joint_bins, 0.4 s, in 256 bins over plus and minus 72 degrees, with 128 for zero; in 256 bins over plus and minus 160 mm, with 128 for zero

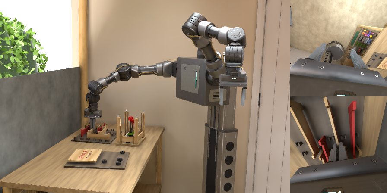R joints 88 30 -125 51 -59 21 57, 635 -420 56, 0 0 -100, 87 -50 0, 5. L joints 133 12 86 112 65 36 19, 280 610 383, -1 0 -100, 89 -46 -1, 80. Torso joints 778. Base. Camera 1182 1769 618, -39 -91 -15, -92 39 2

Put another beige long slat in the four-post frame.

131 130 129 131 126 127 128 0 128 128 128 128 128 128 128 185 128 128 128 128
